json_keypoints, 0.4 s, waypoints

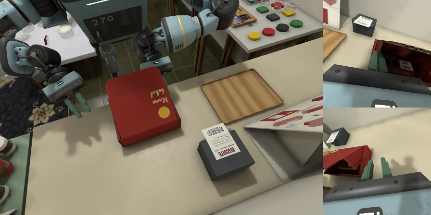R 547 -199 117, 79 26 -56, 23 -96 -12, 23. L 555 87 91, 93 1 -36, 3 -100 4, 2. Base. Camera 913 -13 568, -53 11 -84, 33 94 -8
{"right": {"points": [453.0, -230.6, 183.8, 542.4, -178.5, 119.4, 552.4, -219.7, 114.1]}, "left": {"points": [443.0, 84.8, 134.5, 555.3, 75.5, 91.8, 554.6, 97.6, 90.9]}, "base": [0.0, 0.0, 0.000]}

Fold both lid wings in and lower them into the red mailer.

{"right": {"points": [514.2, -250.2, 212.7, 563.1, -146.2, 147.1, 609.1, -244.5, 120.6]}, "left": {"points": [443.0, 85.2, 134.1, 555.4, 76.8, 91.8, 554.8, 96.7, 90.9]}}
